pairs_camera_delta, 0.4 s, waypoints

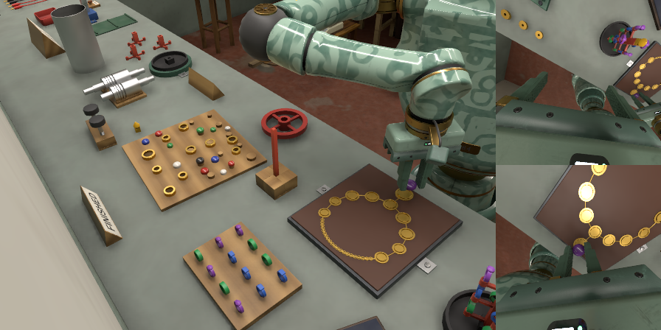R 295 30 736, 8 75 66, -99 11 -1, 23. L 466 52 431, 9 74 66, -82 -33 47, 110. Base. Camera 1450, -8 -75 -66

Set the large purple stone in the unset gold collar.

R: position x=-3 y=+4 z=+6 grip=-6 | L: position x=+0 y=+0 z=+0
